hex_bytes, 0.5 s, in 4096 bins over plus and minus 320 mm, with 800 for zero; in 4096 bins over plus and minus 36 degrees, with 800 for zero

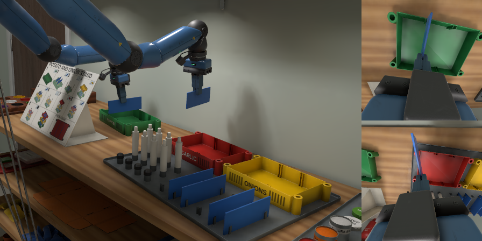R 79 295 1468, 8 99 11, 83 0 -55, 3. L -241 417 1777, 16 98 10, 56 -1 -83, 3. Base. Camera 527, 2 27 96, 100 -6 0

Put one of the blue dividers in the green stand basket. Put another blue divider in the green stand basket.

800800800800800800FFF7E48018338177DF804FFF800800800
